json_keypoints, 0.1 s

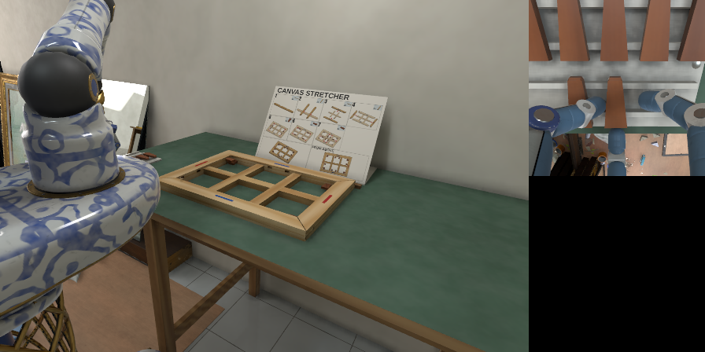R 364 441 26, 0 -3 -100, -87 49 -2, 36, tips 0 -21 147, 28 16 146, -22 12 147. Base. Camera -218 -581 404, 79 49 -38, 54 -84 3
{"arm": {"points": [363.6, 445.1, 145.9, 388.5, 427.4, 26.5, 339.6, 455.1, 25.4], "thumb": [0.0, -21.1, 146.6], "index": [28.0, 15.9, 146.4], "middle": [-21.7, 12.4, 146.7]}, "base": [0.0, 0.0, 0.000]}

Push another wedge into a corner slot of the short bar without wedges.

{"arm": {"points": [362.6, 444.5, 145.3, 387.5, 426.9, 25.9, 338.5, 454.6, 24.9], "index": [28.1, 15.8, 146.3], "middle": [-21.8, 12.5, 146.7]}, "base": [0.0, -0.1, 0.000]}
